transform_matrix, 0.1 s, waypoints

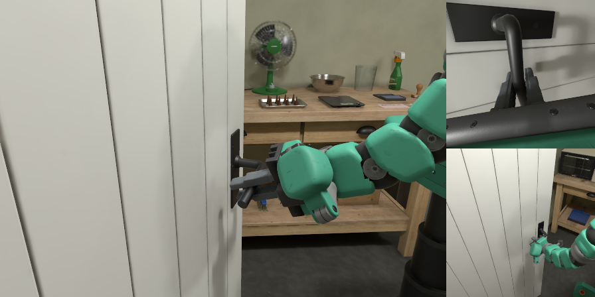R 556 209 1003, 83 -42 -38, -44 -6 -90, 16. Camera 610 711 1265, -4 -94 -35, -100 5 -1
matrix: -0.354 -0.440 0.825 0.556 -0.905 -0.062 -0.421 0.209 0.237 -0.896 -0.376 1.003; gripper: 0.016

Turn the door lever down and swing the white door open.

matrix: -0.408 -0.410 0.816 0.522 -0.900 0.032 -0.434 0.229 0.152 -0.912 -0.382 1.009; gripper: 0.000
